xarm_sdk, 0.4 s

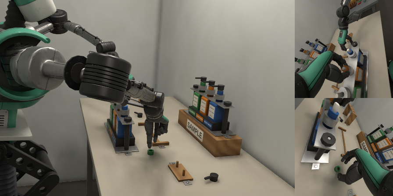R 472 -202 852, 1 -1 -100, 67 74 0, 40, tips 15 19 124, 24 74 125, 7 75 126, -10 40 66, -21 39 59. L 431 -8 966, -1 -1 -100, -42 91 -1, 14, tips 19 -33 124, 23 -62 126, 6 -62 124, -10 -43 56, -22 -42 51. Base. Camera -45 -1045 1293, 48 83 -27, 87 -49 6
right.set_servo_cartesian([472.0, -202.4, 851.5, -180.0, 0.5, 137.7])
right.set_gripper_position(354)
right.move_thumb(14.8, 19.2, 124.1)
right.move_index(24.1, 73.9, 125.3)
right.move_middle(6.6, 74.5, 125.7)
right.move_ring(-10.0, 40.1, 65.7)
right.move_little(-21.0, 39.5, 59.5)
left.set_servo_cartesian([431.4, -8.0, 966.2, -179.5, -0.6, -155.2])
left.set_gripper_position(124)
left.move_thumb(18.6, -32.9, 123.6)
left.move_index(23.0, -62.1, 125.5)
left.move_middle(6.1, -61.6, 124.3)
left.move_ring(-10.0, -43.3, 55.6)
left.move_little(-21.7, -41.5, 51.2)
base.move(0.0, 0.0, 0.0)

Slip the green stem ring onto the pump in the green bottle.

right.set_servo_cartesian([472.8, -202.5, 851.1, -179.9, 0.5, 137.7])
right.set_gripper_position(357)
right.move_thumb(15.0, 18.8, 124.1)
right.move_middle(6.6, 74.6, 125.6)
right.move_ring(-10.1, 40.0, 65.7)
right.move_little(-20.6, 39.0, 59.2)
left.set_servo_cartesian([432.2, -6.4, 958.5, -179.9, -1.3, -192.1])
left.set_gripper_position(5)
left.move_thumb(17.0, -57.0, 113.6)
left.move_index(21.0, -46.2, 119.5)
left.move_middle(6.2, -51.9, 120.5)
left.move_ring(-10.1, -43.6, 55.3)
left.move_little(-21.3, -41.5, 51.2)
base.move(0.1, 0.0, 0.0)
